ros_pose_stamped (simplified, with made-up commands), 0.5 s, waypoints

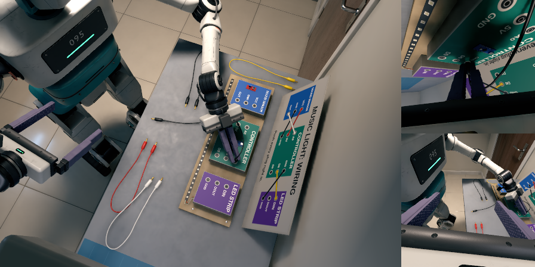R 315 -169 357, -15 86 -49, 99 16 -4, 128. L 644 96 65, 71 -35 -61, 44 90 0, 10. Camera 732 -214 1071, -21 28 -94, 78 63 2
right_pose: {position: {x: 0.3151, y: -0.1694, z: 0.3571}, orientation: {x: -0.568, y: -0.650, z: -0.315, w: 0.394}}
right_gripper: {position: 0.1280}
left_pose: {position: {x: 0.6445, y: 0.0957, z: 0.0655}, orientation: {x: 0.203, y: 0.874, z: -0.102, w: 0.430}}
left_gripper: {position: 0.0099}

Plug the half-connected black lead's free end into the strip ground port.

right_pose: {position: {x: 0.3150, y: -0.1694, z: 0.3568}, orientation: {x: -0.569, y: -0.650, z: -0.315, w: 0.394}}
left_pose: {position: {x: 0.6420, y: 0.0968, z: 0.0677}, orientation: {x: 0.203, y: 0.873, z: -0.102, w: 0.431}}
left_gripper: {position: 0.0229}
